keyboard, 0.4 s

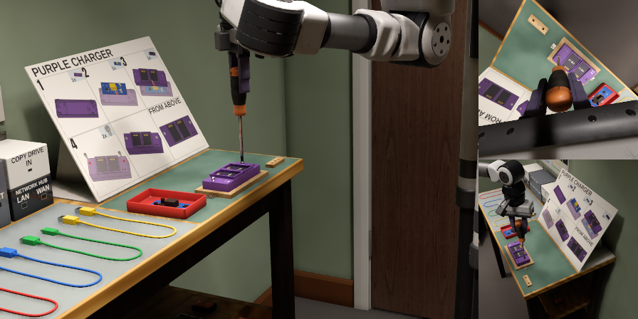R -13 324 1614, 0 100 0, 39 0 -92, 32. Camera 518, -1 29 96, 100 5 0

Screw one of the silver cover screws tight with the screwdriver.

> d1 f2 s4 e49 x10
